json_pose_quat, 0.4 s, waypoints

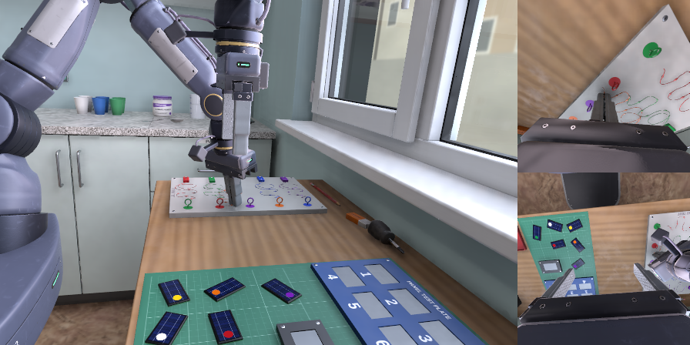R 441 68 187, 0 0 -100, 0 100 0, 110. L 482 264 14, 18 13 -97, -60 80 0, 1. Camera 358 -450 282, 23 94 -27, 97 -22 6
{"right": {"position": [0.441, 0.068, 0.187], "rotation": [0.001, 0.000, -1.000, 0.001], "gripper": 0.110}, "left": {"position": [0.482, 0.264, 0.014], "rotation": [0.106, -0.313, 0.943, 0.034], "gripper": 0.001}}

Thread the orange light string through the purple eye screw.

{"right": {"rotation": [0.000, 0.000, -1.000, 0.001]}, "left": {"position": [0.481, 0.263, 0.034], "rotation": [0.107, -0.313, 0.943, 0.034], "gripper": 0.000}}
